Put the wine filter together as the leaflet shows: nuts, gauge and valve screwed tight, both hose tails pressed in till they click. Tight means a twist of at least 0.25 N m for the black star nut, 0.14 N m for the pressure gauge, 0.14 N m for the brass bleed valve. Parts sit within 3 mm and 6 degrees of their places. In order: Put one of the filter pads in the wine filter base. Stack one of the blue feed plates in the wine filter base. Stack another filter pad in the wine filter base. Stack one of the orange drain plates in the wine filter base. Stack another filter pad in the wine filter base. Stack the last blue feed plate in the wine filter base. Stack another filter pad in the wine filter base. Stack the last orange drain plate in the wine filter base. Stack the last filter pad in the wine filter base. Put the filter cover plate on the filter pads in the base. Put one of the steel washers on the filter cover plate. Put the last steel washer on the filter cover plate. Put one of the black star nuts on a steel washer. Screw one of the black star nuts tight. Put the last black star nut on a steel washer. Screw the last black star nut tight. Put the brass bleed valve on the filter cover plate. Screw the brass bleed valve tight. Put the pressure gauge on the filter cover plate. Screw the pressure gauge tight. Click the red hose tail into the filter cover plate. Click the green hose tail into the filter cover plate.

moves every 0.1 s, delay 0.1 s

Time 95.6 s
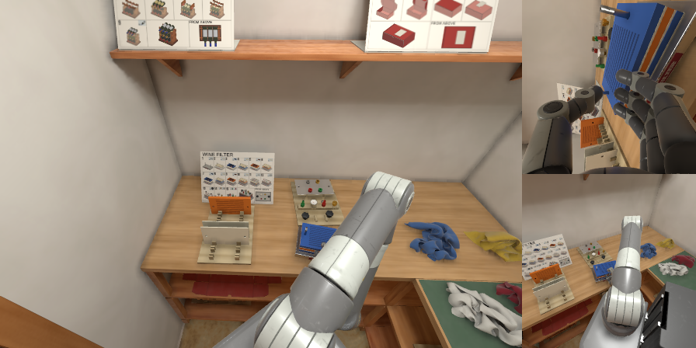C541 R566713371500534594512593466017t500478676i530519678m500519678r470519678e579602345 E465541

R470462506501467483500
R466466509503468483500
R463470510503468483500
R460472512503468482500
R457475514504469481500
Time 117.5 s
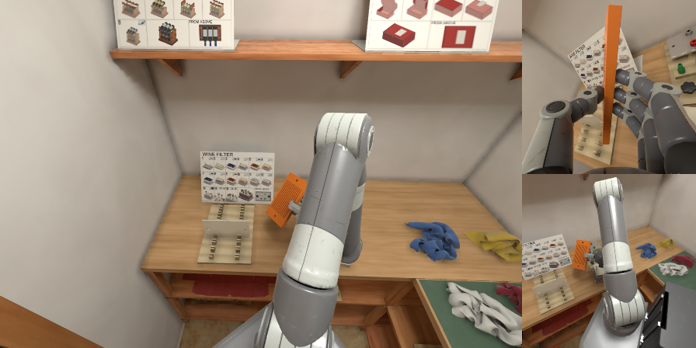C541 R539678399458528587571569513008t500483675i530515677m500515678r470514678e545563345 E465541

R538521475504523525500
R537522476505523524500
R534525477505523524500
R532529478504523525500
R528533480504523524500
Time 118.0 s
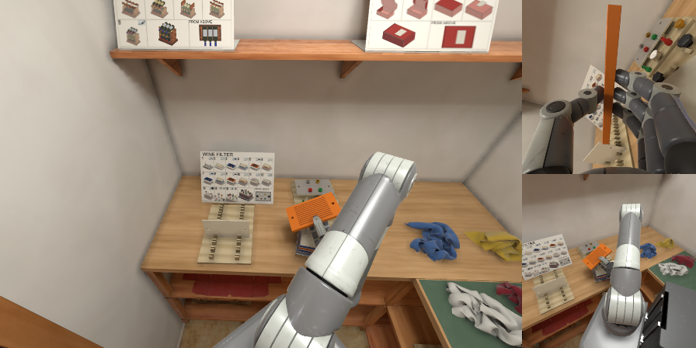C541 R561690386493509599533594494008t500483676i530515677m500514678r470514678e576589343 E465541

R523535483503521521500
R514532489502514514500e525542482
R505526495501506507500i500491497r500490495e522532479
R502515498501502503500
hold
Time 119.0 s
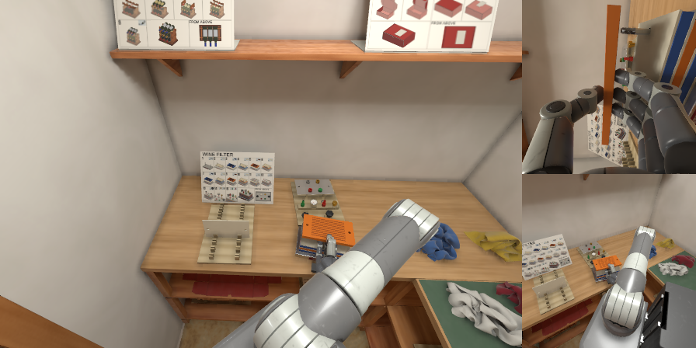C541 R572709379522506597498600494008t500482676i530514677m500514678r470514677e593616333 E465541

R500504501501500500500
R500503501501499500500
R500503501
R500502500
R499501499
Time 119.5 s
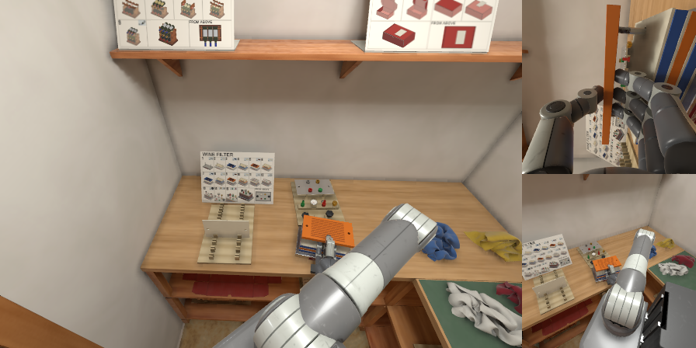C541 R572712379523505597500600495008t500482676i530514677m500514678r470514677e594619332 E465541

R499500498
R499500498500501500500
R500502500
R500503501501499500500
hold
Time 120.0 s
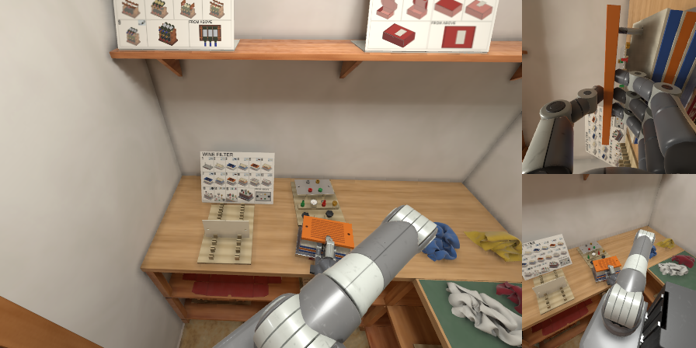C541 R572713379524505597500600495008t500482676i530514677m500514678r470514677e594621332 E465541

Rr500491497
R499500500500500500500
hold
hold
R500500500499500500500
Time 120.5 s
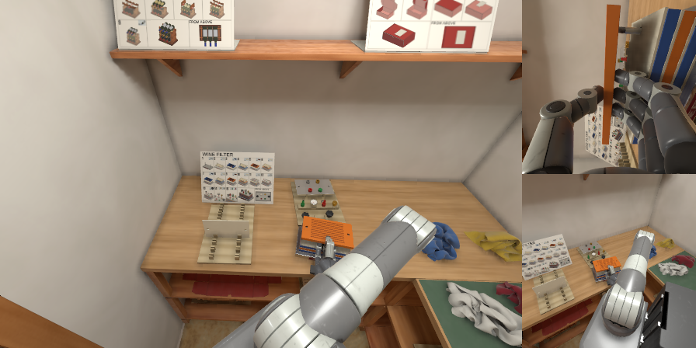C541 R572714379523505597499600495008t500482676i530514677m500514678r470514677e594621332 E465541

R500501500
R500501500
R500500500500500500500
hold
hold
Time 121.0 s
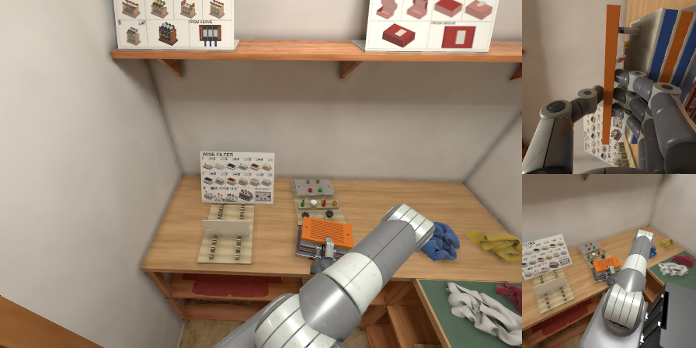C541 R572714379523506597499600494008t500482676i530514677m500514678r470514677e593621333 E465541

R500500500495500502500t500510496i500496499m500495499r500495499
R500499500491499503500t500499500i500499500m500499500r500499500
R499501499490499503500t500499500i500501500m500501500r500501500
R499504498489500503500t500497500i500503500m500503500r500503500
R499505496488501502500
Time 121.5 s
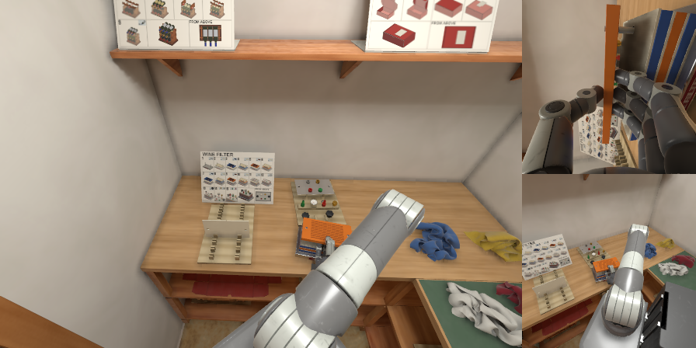C541 R572715379521518596496598483011t500480676i530515678m500515678r470515678e587612340 E465541

R498505494489501502500
R498506492492500502500
R498506491496500501500
R498505490498500500500m500501500
R497502489499498499500
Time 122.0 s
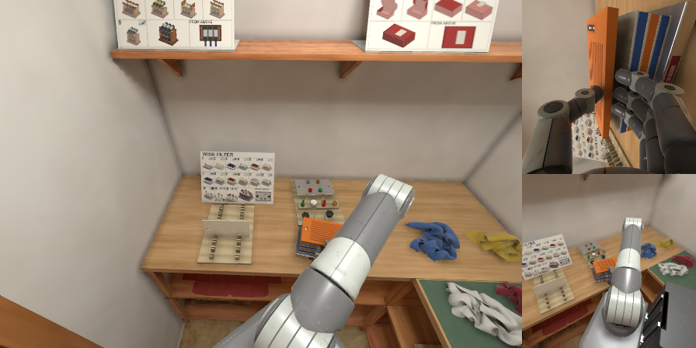C541 R571718375521534592492594467016t500479676i530518678m500518678r470518678e581605345 E465541

R493485490499486494500
R488469492499473489500i500501500
R482464496500468485500m500501500r500501500
R476466500501467484500i500501500
R470469506502468483500i500501500
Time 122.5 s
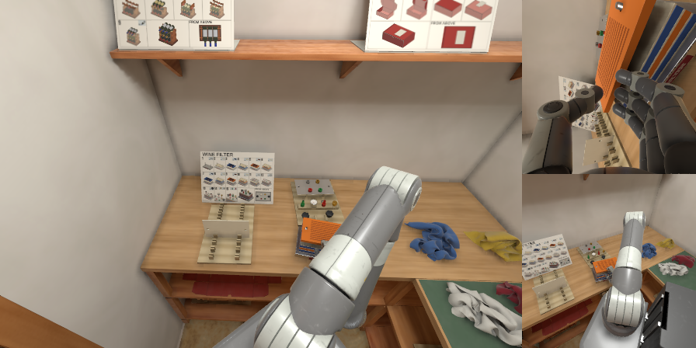C541 R565708371495534594518593467017t500479676i530518678m500519678r470518678e579593343 E465541

R466471510502468482500r500501500
R462474512503468481500
R460476514504469481500
R458478516504470481500
R456479517504470480500
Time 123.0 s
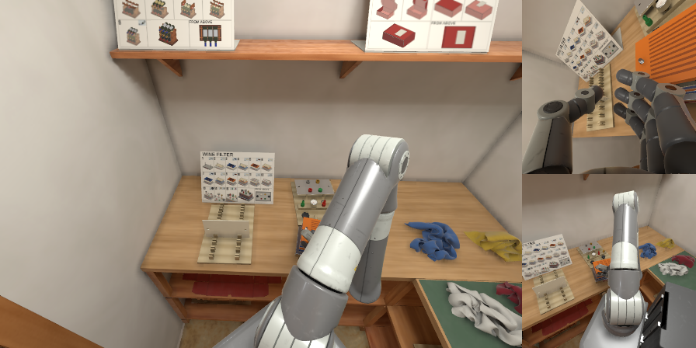C541 R545693376455540580561579495017t500479676i530519678m500519678r470519678e561571344 E465541

R453481518504470479500
R453483519504471479500
R452485521504472479500
R451487521504472478500
R449489521504473478500
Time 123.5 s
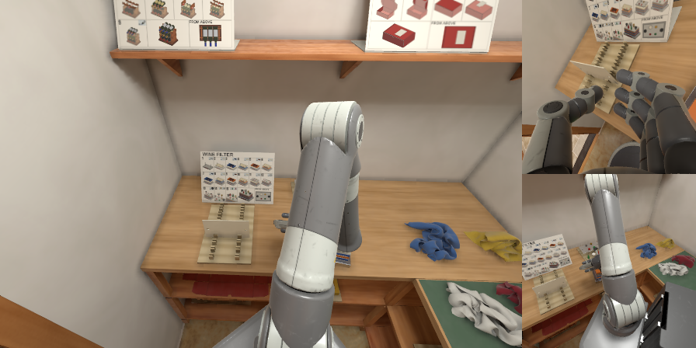C541 R519684385436557552577549541017t500479676i530519678m500519678r470519678e530552339 E465541

R449491521504473478500
R449495521504473477500
R449497521503474477500
R449500521503475476500
R450504520503476476500
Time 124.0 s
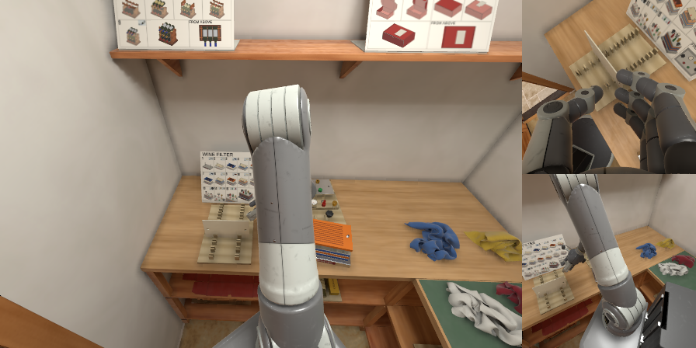C541 R491681396446580524557514581017t500479676i530519678m500519678r470519678e505543329 E465541

R452509518502477476500e461509498
R455513517502479476500e463514502
R458521516501480475500e456522507
R461531513500481473500e448533510
R472537508500486479500e455535511
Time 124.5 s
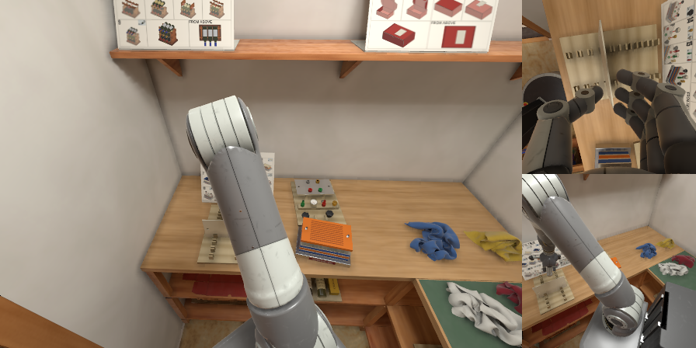C541 R465687406480597511518493598017t500479676i530519678m500519678r470519678e482549329 E465541

R487538503500493488500
R499526499500498495500
R503511498
hold
hold
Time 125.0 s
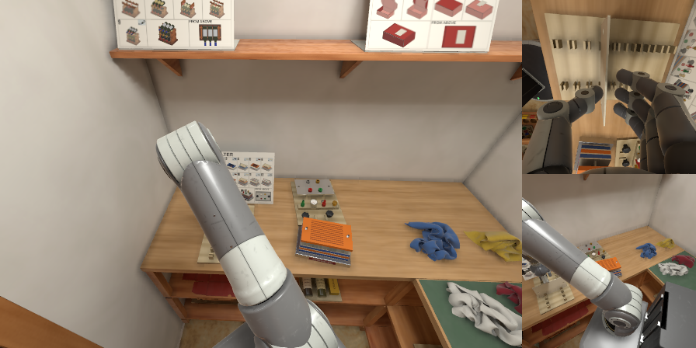C541 R458702408500600509502491600017t500479676i530519678m500519678r470519678e467562333 E465541

R501500500
hold
hold
R501501500
hold
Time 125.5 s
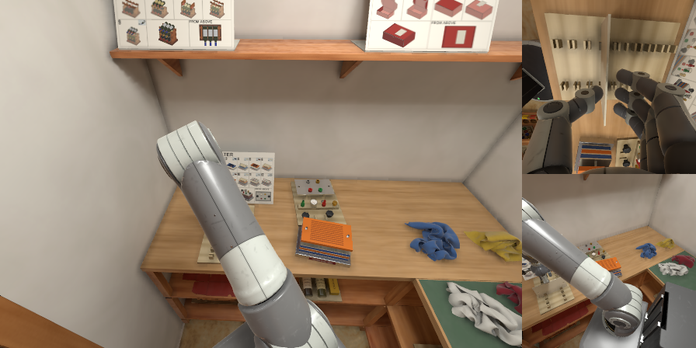C541 R458702408500600509502491600017t500479676i530519678m500519678r470519678e468562333 E465541

hold
hold
R500508500t500502500i500499500m500498500r500499500
R500516500t500503499
R500515500t500508497i500497499m500496498r500497499
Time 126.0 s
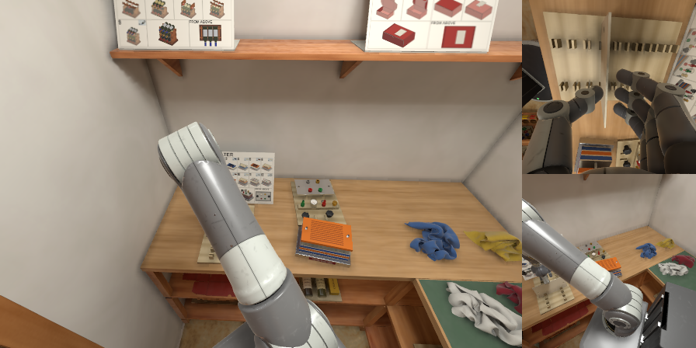C541 R458704408500600509502491600016t500479676i530519678m500519678r470519678e468563335 E465541

R500510500t500502499i500499500m500499499r500499500
R501509500t500506498i500497499m500496499r500497499
R501510500t500499501i500501501m500501501r500501501
R500510500t500504499i500498500m500499500r500498500
R500509500t500508497i500496499m500496499r500496499
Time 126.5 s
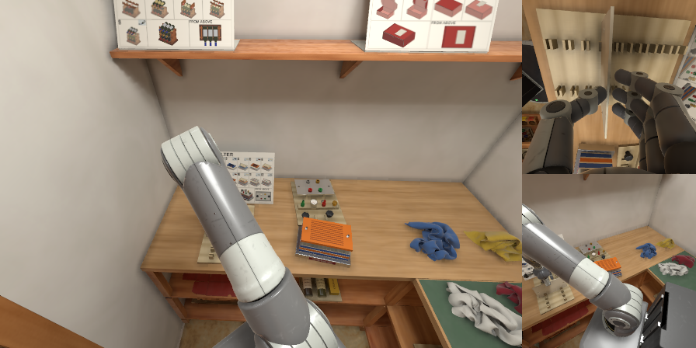C541 R458711408500600509502491600008t500484674i530517678m500516677r470517678e467567337 E465541

R500505500t500496501i500499500m500501500r500499500
Rt500494503i500501501m500502501
Rt500492503
Rt500496502
Rt500499500
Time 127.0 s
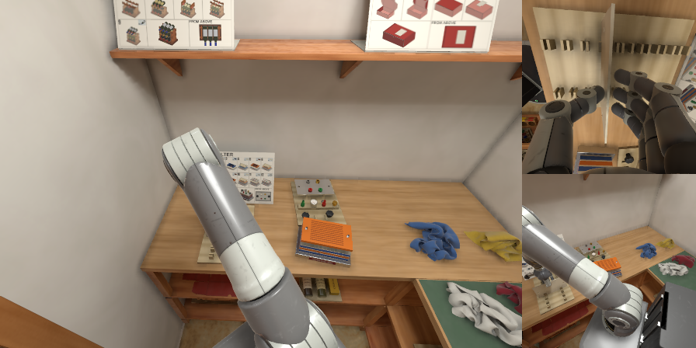C541 R458713408500600509502491600012t500481676i530516678m500516678r470516678e467568338 E465541

Rt500501500
hold
R499500499
hold
hold
hold
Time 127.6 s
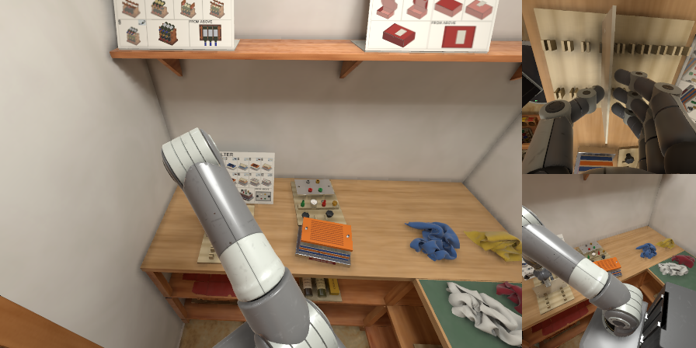C541 R458713408500600509502491600012t500481676i530516678m500516678r470516678e466568338 E465541

Rt500505500i500496500m500496500r500497501
Rt500506500i500495500m500495500r500496501
Rt500506500i500495500m500495500r500495500
Rt500506500i500494500m500495500r500494500
Rt500501500i500495500m500495500r500494500
Rt500504498i500498499m500499499r500498499
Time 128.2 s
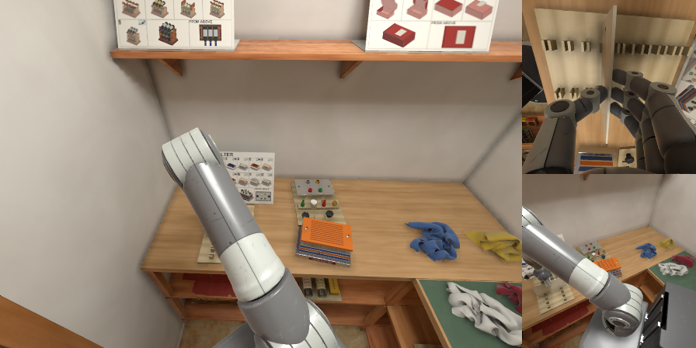C541 R458713408500600509502491600001t500486677i530511679m500511678r470511679e466568338 E465541

R500500500t500512494i500495497m500496497r500495497
Rt500520490i500492496m500493496r500493496
Rt500521489i500491495m500491496r500491495
Rr500490496
Rt500519491i500491496
hold
hold
hold
R500499501
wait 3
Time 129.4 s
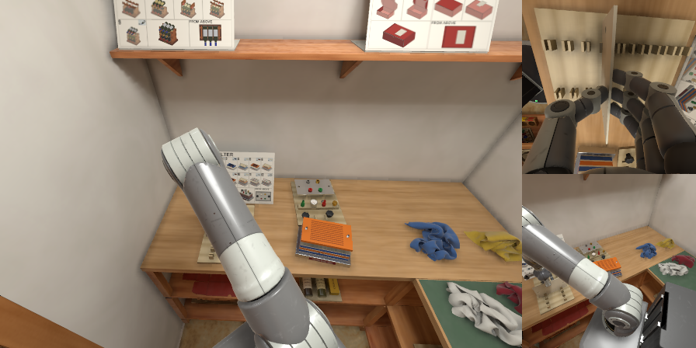C541 R458713408500600509502491600000t500488675i530510677m500510677r470510678e466569338 E465541

R500496500
R500493500
R500486500
R501478500499500500500
R501465499
R500454500
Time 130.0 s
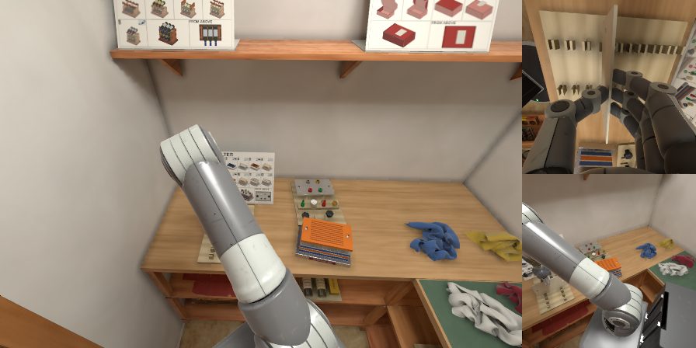C541 R458706408500600509502491600000t500488675i530510677m500510677r470510678e468565336 E465541

R500449500
R501449499500501501500
R506451499501504505500
R514454498501509509500
R527464495502516516500
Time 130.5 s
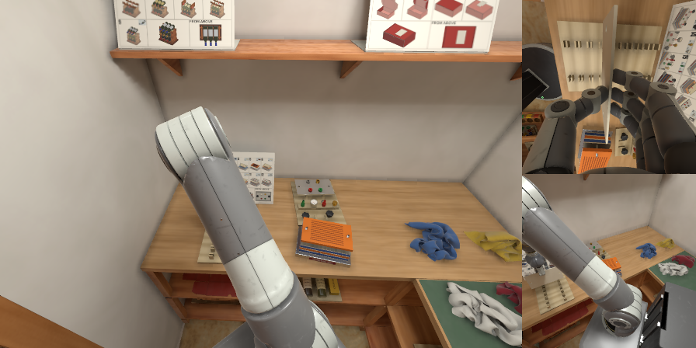C541 R459680408497599510505490599000t500488675i530510677m500510677r470510678e475550324 E465541

R538476493503521522500
R545486491502522523500
R547491490502522523500
R545496490502521522500
R545499489502521521500e533494498
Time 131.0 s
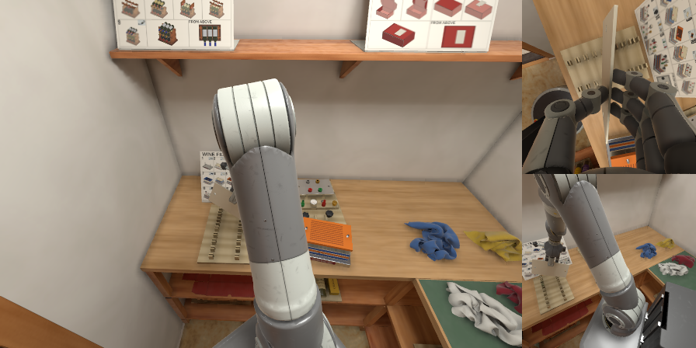C541 R478667404466591522544495589000t500488675i530510677m500510677r470510678e501536316 E465541

R547502489501522522500e529498503
R549504489501523523500e530503508
R551507488502524523500
R551508487502524523500
R551510487502524524500
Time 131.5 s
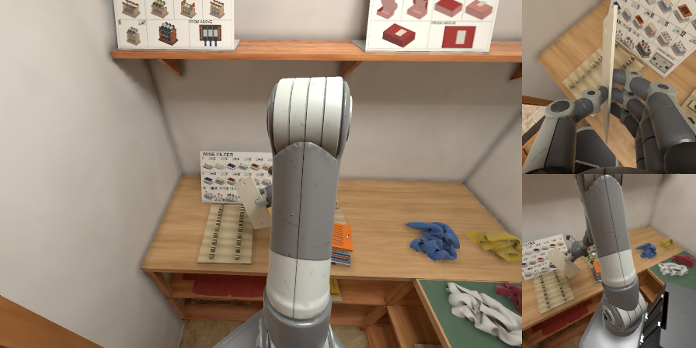C541 R504667399446571545576519563000t500488675i530510677m500510677r470510678e518536318 E465541

R550512487502524524500
R549514487501524524500
R547515486501524524500r500489495
R544517486501524524500
R542518486501525523500
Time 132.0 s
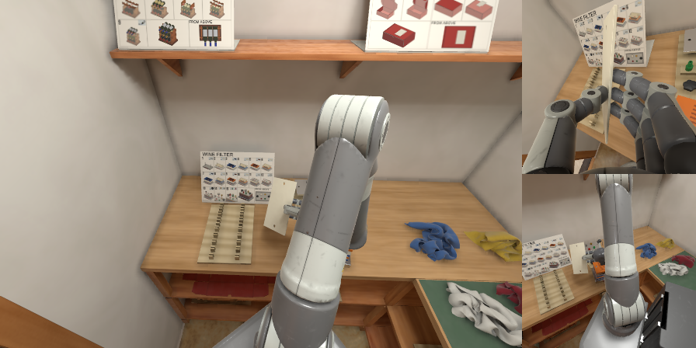C541 R532673392447544573580554526000t500488675i530510677m500510677r470510678e541548332 E465541

R540520487501525523500
R539521487502525523500
R536522487502525523500
R534524488501525523500
R530526488501525523500
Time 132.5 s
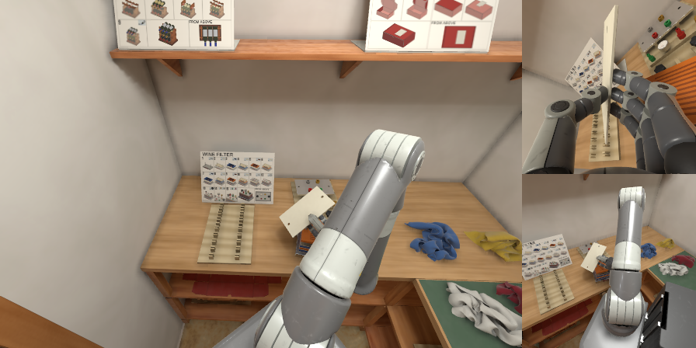C541 R556684386474524593554584494000t500488675i530510678m500510677r470510678e567570338 E465541

R526528489502525522500
R521530490502526521500
R516532490501525520500
R509531492501520516500
R503528496500512510500
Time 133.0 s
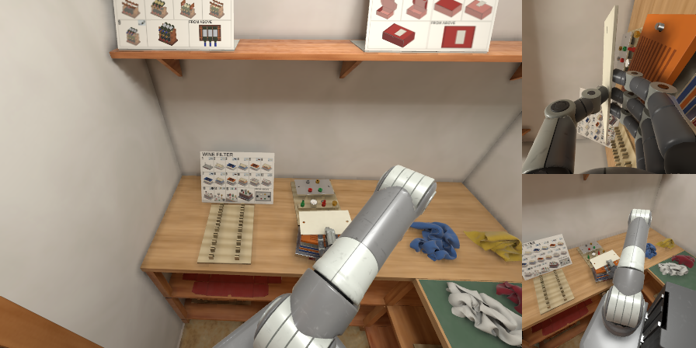C541 R571700380512518598507598481000t500488675i530510678m500510677r470509678e584594338 E465541

R501521499500506505500
hold
R499501500
hold
hold
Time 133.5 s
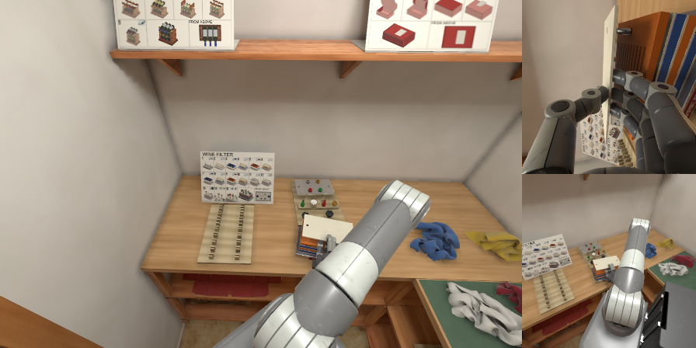C541 R572708378522519596495598481000t500488675i530510678m500510677r470509678e586605339 E465541

hold
R501503500498500500500
R501505500496500499500
R501506501
R500505501
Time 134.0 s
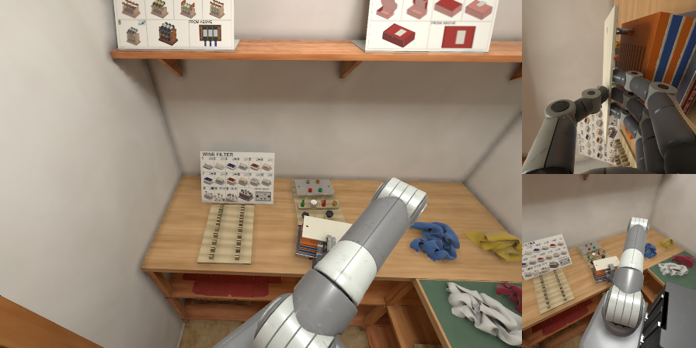C541 R572710379522522595496598478000t500488675i530510678m500510677r470509678e585604340 E465541

R500504501
R500503501
R500502500
R499501498
R499501497
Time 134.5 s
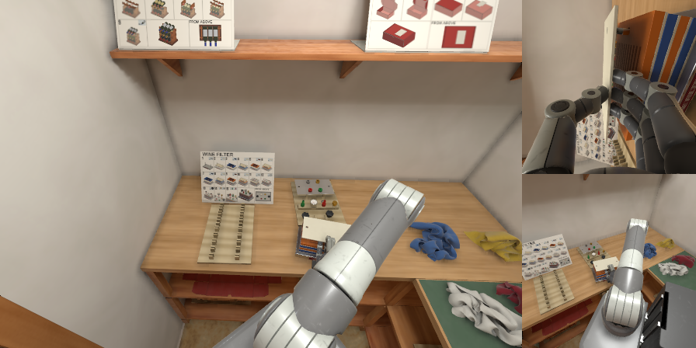C541 R572712379522522595496597478000t500488675i530510678m500510677r470509678e585606341 E465541

R499501498
R500502499
R500503500e503502498
R500503500
hold
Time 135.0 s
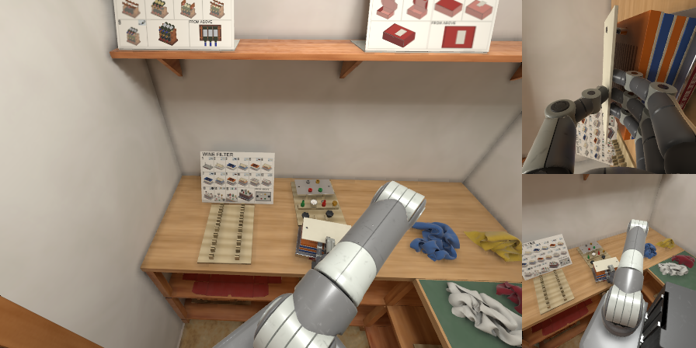C541 R572713379522522595496597478000t500488675i530510678m500510677r470509678e586607340 E465541

hold
hold
R500498500497500501500
R500498501493500502500
R500498501492500502500
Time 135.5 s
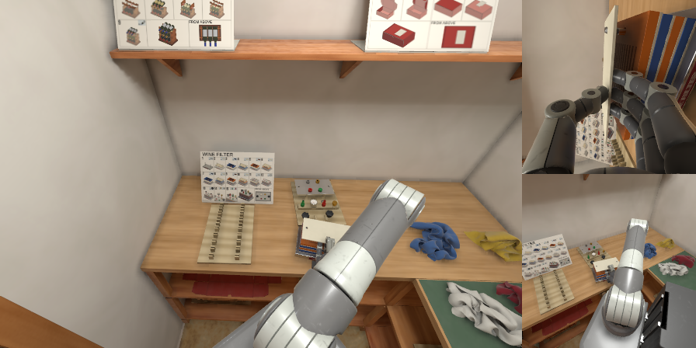C541 R572713379522526594495597475000t500488675i530510678m500510677r470509678e585606341 E465541

R500499501493500502500
R500501500495500501500
R500502500496500501500
R500502500
hold
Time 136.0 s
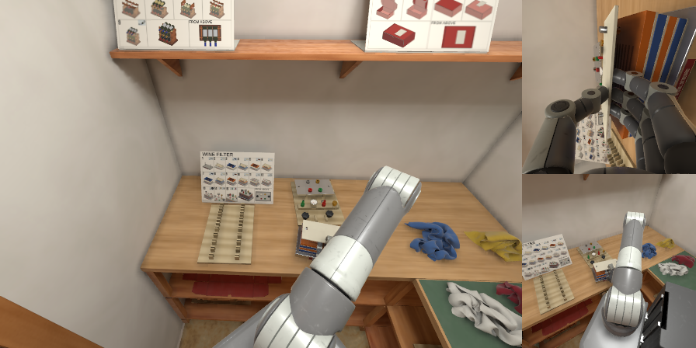C541 R572714379521536591493593465000t500488675i530510678m500510677r470509678e580597343 E465541

hold
hold
R499497500t500509496i500495498m500496499r500495498
R499495499t500499500i500499500m500499500r500499500
R499497498500500501500t500499500i500501500m500501500r500501500
R499500496t500498500i500503500m500503500r500503500
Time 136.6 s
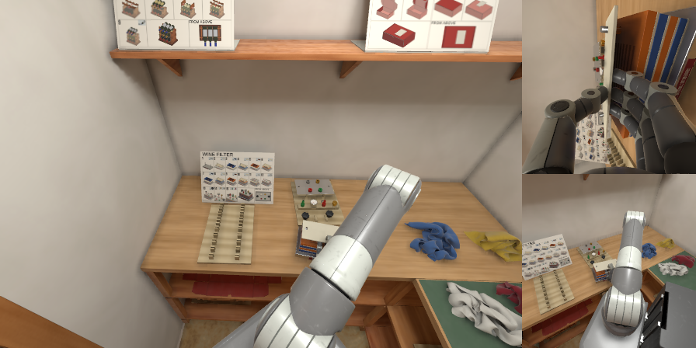C541 R572713379521536591493593465000t500487676i530511678m500510678r470510678e579595343 E465541

R499502494t500497500i500504500m500504500r500504500
R499504493t500493500i500507500m500508500r500508500
R498505492i500506500m500506500
R498506492
R498506490i500502500m500502500
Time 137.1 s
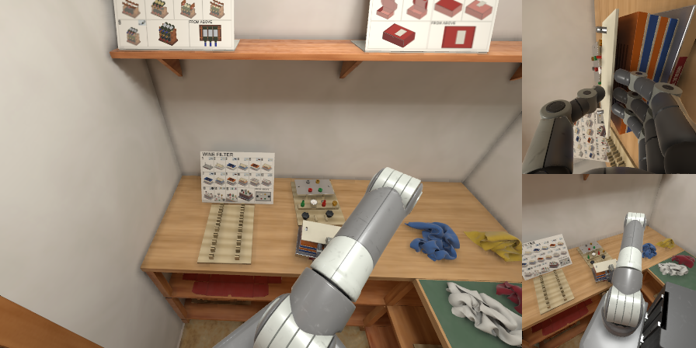C541 R571714376521536591492593465013t500481676i530517678m500517678r470517678e581598342 E465541

R498503489500498499500
R500493492497487493500i500501500
R501483495494476487500
R501479496493471484500
R501480496493469484500
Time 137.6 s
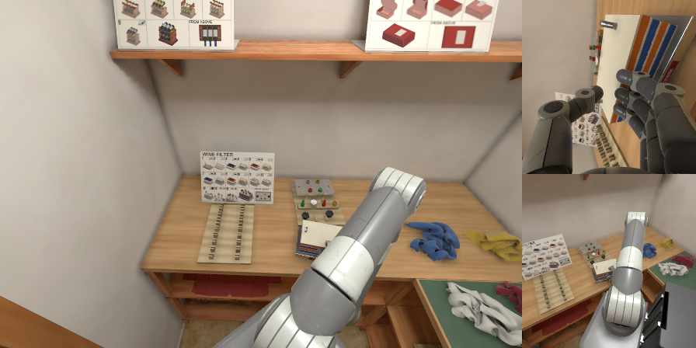C541 R571712372508539592509592461017t500479676i530519678m500519678r470519678e580593341 E465541

R501482496493469484500
R500483496493469484500
R499485496493469484500
R498486496494469483500
R496488496495469483500
